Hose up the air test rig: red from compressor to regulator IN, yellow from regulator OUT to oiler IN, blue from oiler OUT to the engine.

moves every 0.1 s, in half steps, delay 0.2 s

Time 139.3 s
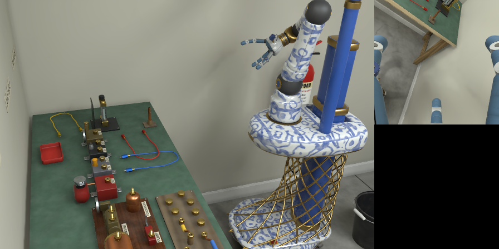C529 R582650697415552489476482595142t500418647i571541647m429541647e628581632

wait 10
R498500499504498499500t500506500i495497500m505497500
R496500499511494497500t500512500i490494500m510494500
R490500497520490495500t500511500i490494500m510494500
R486500498527486493500t500509499i491495499m509495499
R483500495529482492500t500506500i491495500m509495500
R479500492529478492500t500505500i490495500m510495500
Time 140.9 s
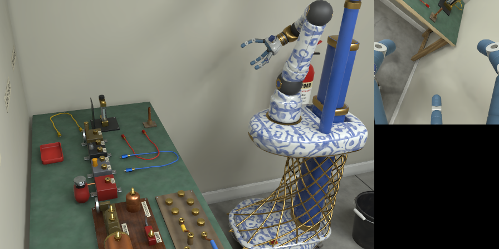C529 R580650696417555490471473592124t500430647i560535647m440535647e628582630

R477502492529478493500t500506500i490494500m510494500
R476500489529476493500t500507500i490494500m510494500
R477500487529476493500t500508500i490494500m510494500
R479498486529474493500t500508500i490494499m510494499
R479498486526474495500t500508500i490494495m510494495
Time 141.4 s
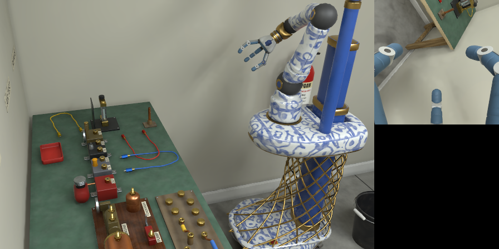C529 R575651694424564490451454574095t500440647i546527647m454527647e632584625

R479498486526474495500t500508500i490494491m510494491e505506489
R478498483526474495500t500508500i489494487m511494487e497504487
R478500481526472497500t500511496i490494491m510494491e497504489
R480500482524472496500t500512492i495497495m503498495e498502491
R481500480522472496500t500512488i497498498m503498498e502504492
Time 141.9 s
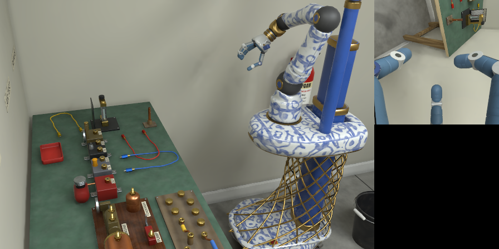C529 R569651690430570489434442547060t500453647i529517636m471517636e634585622

R479502478522470496500t500511490i498499499m503498499e506504493
R479504478522470496500t500509494m501499499e502504494
R481504478522470496500t500506501i491495496m509495496e502502494
R481506478522470496500t500494504i499499500m501500500e504502495
R480508476522468496500t500499499e502502494
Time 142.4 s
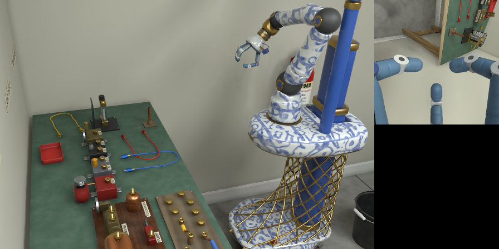C529 R564652684436576486423438515040t500471633i524514632m476514632e634587620

R480510474520470495500t500501497i503502502e499502496
R480510474521470493500e497500495
R480512474520468495500t500503498e499500496
R480514474520468495500t500502499e493502494
R481516472518468495500e490502493
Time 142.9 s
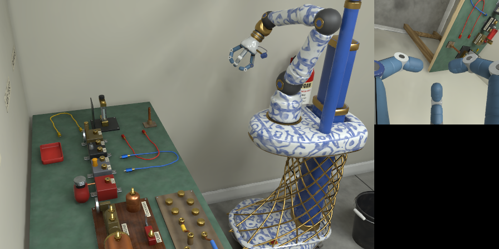C529 R559654678444582485420443482039t500471633i523513633m477514632e634587618

R479516469518468495500e493500496
R479518469518466495500e495500496
R479520469518466495500e496500499
R479522469518468495500e494500498
R478524467518468495500e494498500
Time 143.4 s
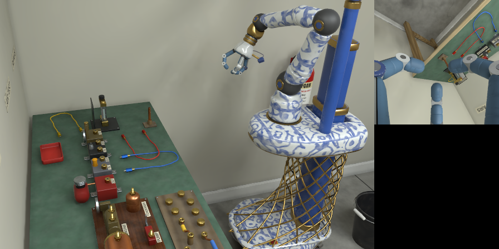C529 R554659670453587485428453449038t500473632i523513633m477514632e632587617

R479526465516466496500e492498500
R479530463516466496500e494496507
R477532463516466496500e496492513
R477532463516466496500e501488527
R477534463516466496500
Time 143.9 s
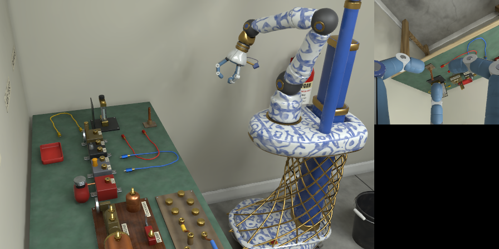C529 R549666661462592486445466424038t500473632i523513633m477514632e631587618

R476536460514466495500
R474540458513466497500
R473542455513464499500
R474546453513464499500
R472548451513464499500
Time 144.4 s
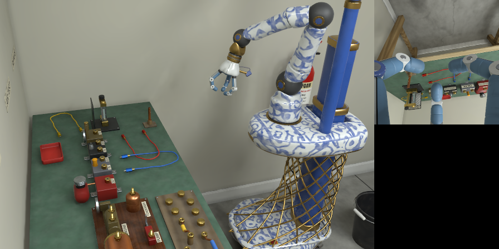C529 R542676650470595488471479407038t500473632i523513633m477514632e628583626

R472552451513464499500e452486547
R472554451512464501500
R472556453512466501500
R473548455509468505500
R472540457507472506500
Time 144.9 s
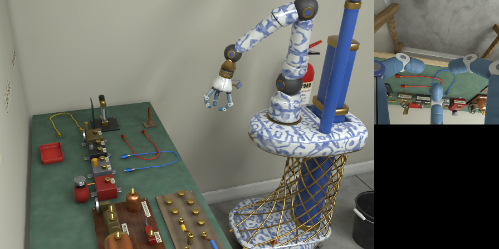C529 R536690638475596491503491400038t500473632i523513633m477514632e617579638

R474540458504472507500
R473548455508470508500
R476546460508472508500
R483534470507478506500
R490520485505486505500
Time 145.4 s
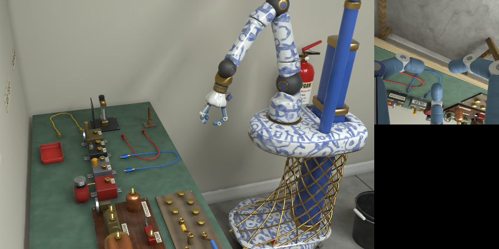C529 R529700628473596490526497404038t500473632i523513633m477514632e595582662

R496508493
hold
hold
hold
hold
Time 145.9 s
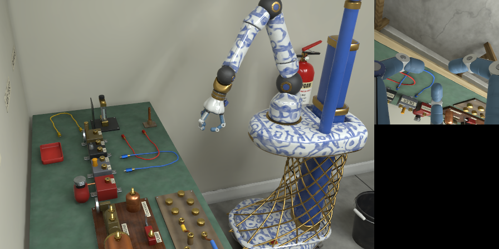C529 R527706623470595490537502407038t500473632i523513633m477514632e588584659

R501496502
R501486502e499486502
R500472500e498472501
R498464499e496462501
R500470500e498468499
R500482500e500482500
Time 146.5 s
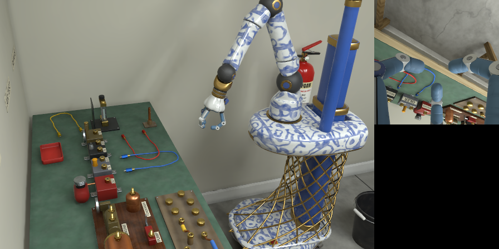C529 R527703623470595490537502407038t500473632i523513633m477514632e588581660

hold
R500500500
hold
hold
hold
B503500500
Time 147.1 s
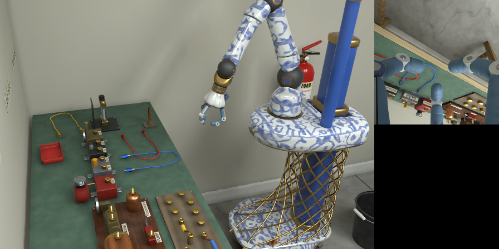C529 R527699623470595490537502407038t500473632i523513633m477514632e588577660

B510499500
B518498500
B526497500
B532497500
B538496500
B542495500
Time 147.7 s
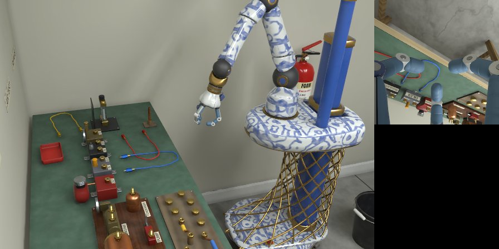C529 R520698622470595490537502407038t500473632i523513633m477514632e581577659

B545495500
B546495500
B546495500
B546495500
B543496500
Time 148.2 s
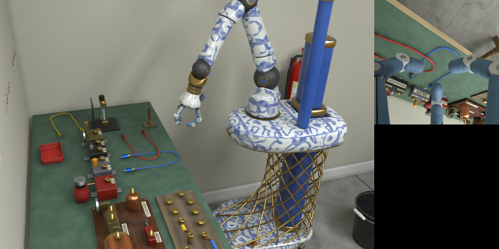C529 R499699619470595490537502407038t500473632i523513633m477514632e560577656

B539496500
B533496500
B528497500
B521498500
B513499500
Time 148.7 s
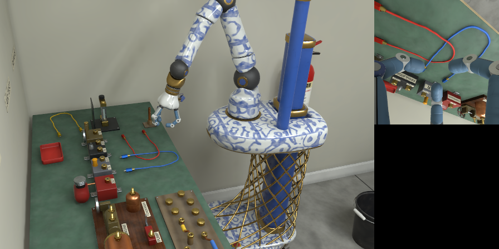C529 R477699617470595490537502407038t500473632i523513633m477514632e538577654

hold
hold
hold
hold
R498500499
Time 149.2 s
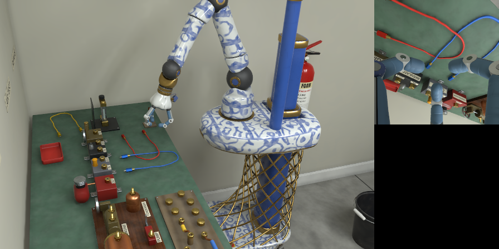C529 R472698616470595490537502407038t500473632i523513633m477514632e532577653

R491504495499500496500
R480512490498502491500
R464526482497504489500
R451536474494504484500
R439544464495504482500
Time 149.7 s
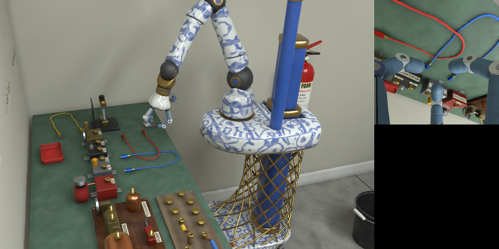C529 R470700615473596490537500407038t500473632i523513633m477514632e528578654

R431550458495504480500
R426550453498504483500
R424548454502504486500
R431542458503504490500
R442532461502502492500
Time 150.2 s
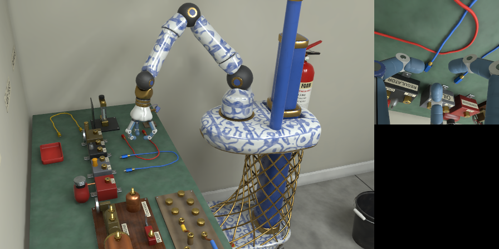C529 R454711606489599487533491406038t500473632i523513633m477514632e503596658

R460524472503502497500
R476518483502500499500
R490508491500500500500
R497502497
hold
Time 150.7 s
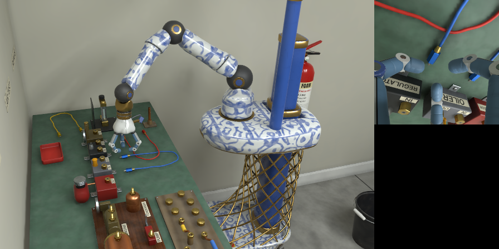C529 R442719598496599490530491405038t500473632i523513633m477514632e491610651

hold
R501506502504498499500
R505514504509496498500
R510528503514494495500
R513536504516494494500
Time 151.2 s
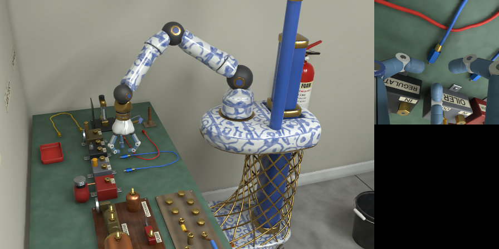C529 R441720597496599490530492405038t500473632i523513633m477514632e490611650

R510534503511496497500
R504528501
R502520501
R500516500
hold
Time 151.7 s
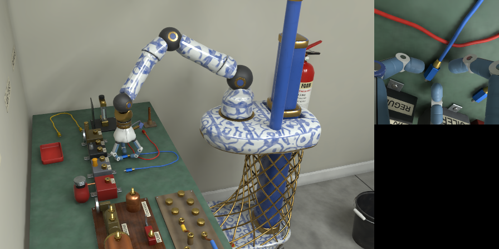C529 R443728598499600500534500406038t500473632i523513633m477514632e487615645

hold
R500502500t500502501i498499501m502499501
Rt500501500i498499500m502499500
Rt500503499i495497498m505497498
Rt500506497i493496496m507496496
R500500500
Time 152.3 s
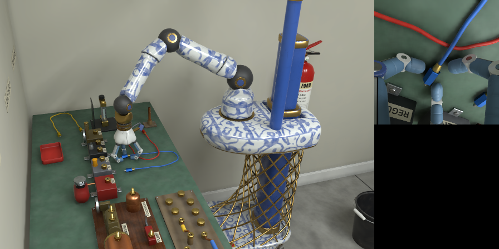C529 R443730598499600500534500406035t500474632i522513632m478513632e487616644

Rt500504499i495497498m505497498
Rt500503500
Ri497498500m503498500
Rt500503500m503498500
Rt500504499i497498500
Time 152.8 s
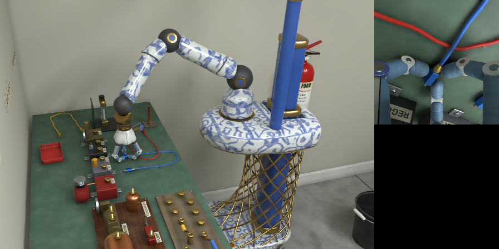C529 R443730598499600500534500406021t500480630i515509629m485509629e487616644

Rt500504499m503497499
Rt500505499i497498499m503497499
Ri497498499m503497499
Rt500505498m503497499
Rt500505498
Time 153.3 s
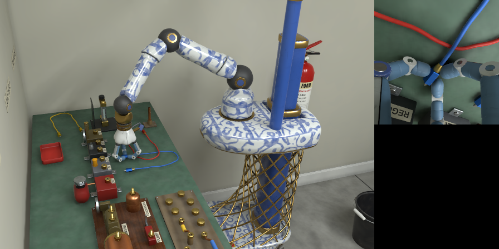C529 R443730598499600500534500406015t500482631i512507629m488508629e487616644

Ri498498499
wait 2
R500498500
R500494500
R500488500t500506498i497497499m503496499
R502482501
R502478501
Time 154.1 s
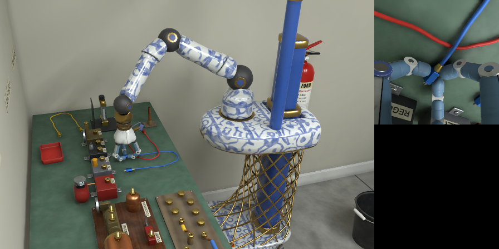C529 R443729598499600500534500406014t500482632i510508629m489509630e487616644

R500478500501500498500
R498482499
R498486499
hold
hold
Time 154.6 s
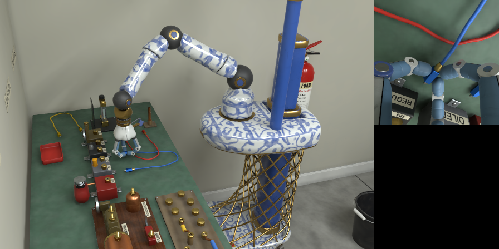C529 R443724598500600500534500406013t500483633i510508630m489509631e489613645

hold
R510500507500496500500e503496513
R525500515500494500500
R544500529500490500500
R558502537500486500500
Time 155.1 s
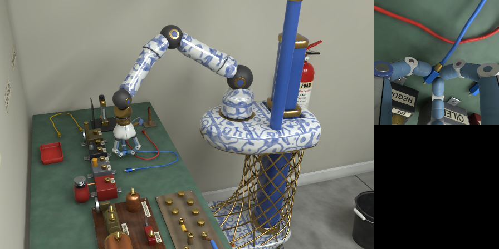C529 R444724598500600500535500406013t500483633i510508630m489509631e489613646

R562504540500484500500
R562508538500486500500
R552516531501490498500
R539522523
R523522515
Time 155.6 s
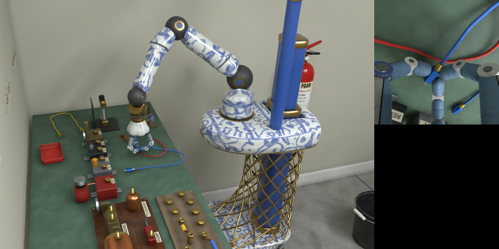C529 R458725607499600500545500411013t500483633i510508630m489509631e495605652

R510518507500500500500t500504498
R503510503t500501499i499499499m501499499
Rt500499500i501500500m499500500
Rt500499500i502501500m498501500
Rt500498500i503501500m497501500
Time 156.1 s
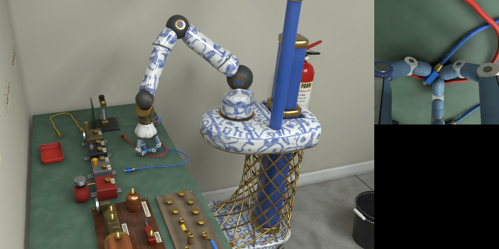C529 R463729611500600500547500412013t500483633i509508630m490509631e495604652

Rt500497500i503501500m497502500
Rt500494500i507503501m494503501
Rt500492500i510505502m491504502
Rt500494500i509504502m491503502
Rt500497500i506502501m493502501
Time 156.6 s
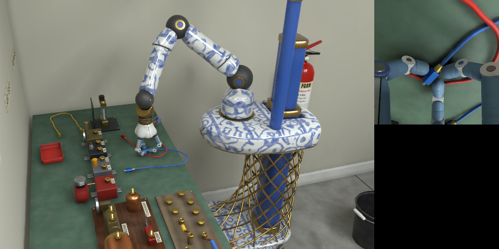C529 R463729611500600500547500412021t500478633i513510630m486511630e495604652

Ri503501501m494502501
hold
Ri501500500m496501501
Ri501500500
hold
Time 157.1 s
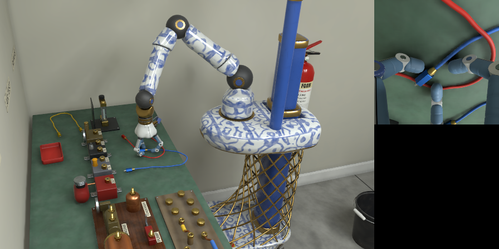C529 R463729611500600500547500412038t500473633i522513633m476514632e495604652

Rm499500501
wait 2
R499492504500506500500m500500501
R499484510499514502500
R497478520501524502500m501500500
R493476531501532502500m502500500
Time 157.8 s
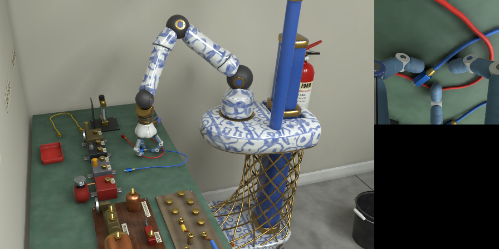C529 R463729611500600500546500411039t500473633i523513633m475514633e495604652

R494480538502536501500
R493482542502538501500
R492484543502538501500
R492486543500538500500
R492488543501538498500
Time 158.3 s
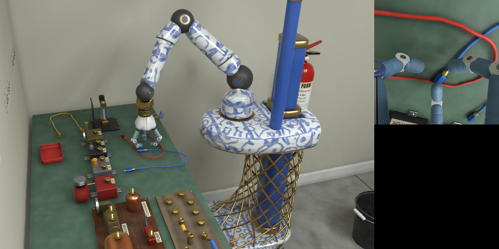C529 R462724619498600501520501402038t500473633i523513633m476514633e500599654

R493488542501538498500
R493488542500540500500
R493488542500538500500
R493488542500538500500e512494518
R493488540500538500500e512494518
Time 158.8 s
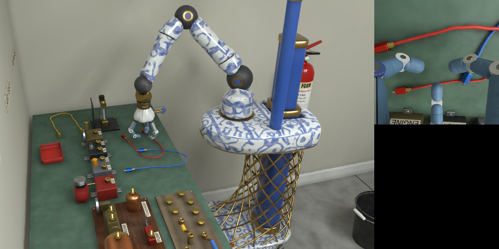C529 R460720630499600501485501401038t500473633i523513633m477514633e504595658

R495488540500538500500
R495488540500538500500
R495488540500540500500
R496490538500538500500
R497490534499536502500
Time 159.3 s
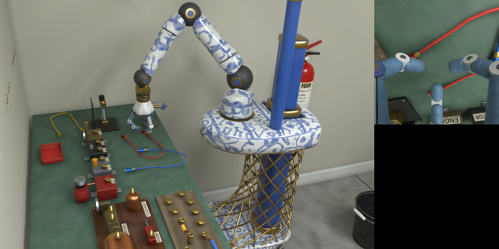C529 R458717640499600501452501412038t500473633i523513633m477514633e507593662

R497492532499534502500
R497498524498528499500
R498506516499518498500
hold
R499502502
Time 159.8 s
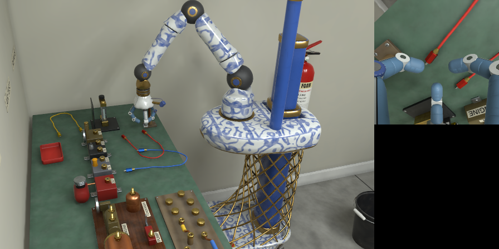C529 R457715649499600500428500431038t500473633i523513633m477514633e509592664

hold
R500500500
R500502500
R500512500500502500500
R499524498500504500500
R497542497500506500500
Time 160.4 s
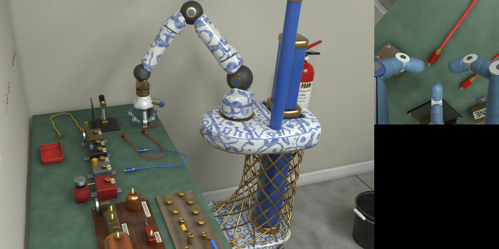C529 R457716650500600500425500434038t500473633i523513633m477514633e509593664

R497552497500508500500
R499550498
R500540500
R500526500
R500516500
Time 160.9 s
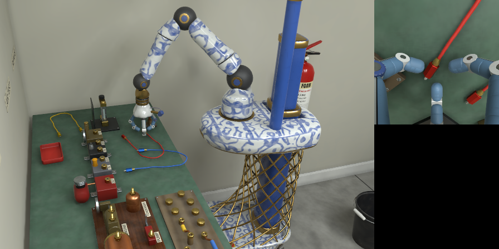C529 R456728649500600500422500437038t500473633i523513633m477514633e502598663

R500508500
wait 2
R502502499
R502500499t500502501i498499501m502499501
Rt500501500i499499500m502499500
R502500501t500503498i496498498m505497498
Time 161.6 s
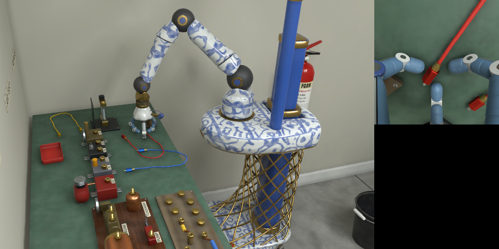C529 R456730649500600500422500437038t500473632i523513632m477513632e500600663

Rt500505497i493496496m507496496
Rt500505498
Rt500504499i495497498m505497498
Rt500499502i502501503m498501503
Rt500502503i500500504m500500504
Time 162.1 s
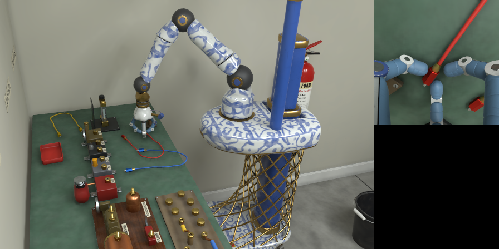C529 R457730649500600500422500437023t500479630i516509629m484509629e500600663

Rt500503502i499499503m501500503
Rt500505501i497498501m503498501
Rt500499500i496498500m501499500
Rt500499500i496498500m499500500
Rt500502499i499499499m502498499
